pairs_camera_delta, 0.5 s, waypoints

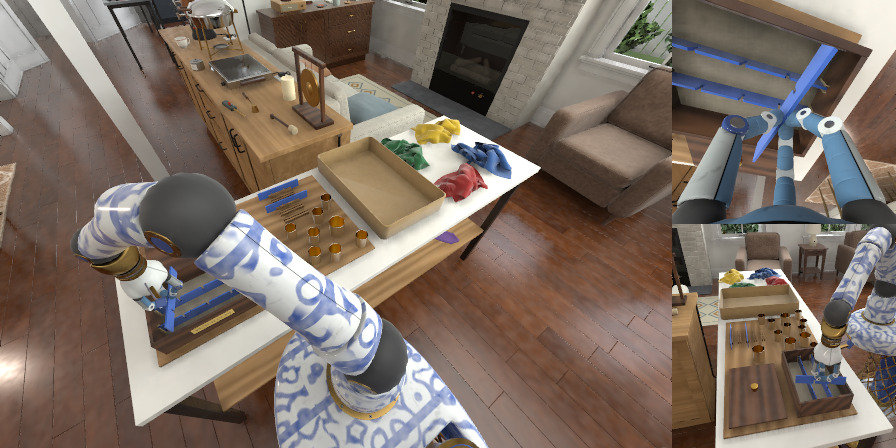R -438 188 672, -2 61 79, -95 23 -20, 0, tips 0 -8 145, 6 5 144, -4 5 145. Base. Camera 756, 0 -64 -77

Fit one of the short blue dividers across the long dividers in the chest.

position x=+2 y=+14 z=+18 rotation rx=+0.0 ry=-8.5 rz=-10.5 grip=+40 thumb thumb_x=+0 thumb_y=+31 thumb_z=-23 index index_x=-32 index_y=-20 index_z=-33 middle middle_x=+32 middle_y=-21 middle_z=-36 | base forward=+0 left=+0 turn_left=+0.0
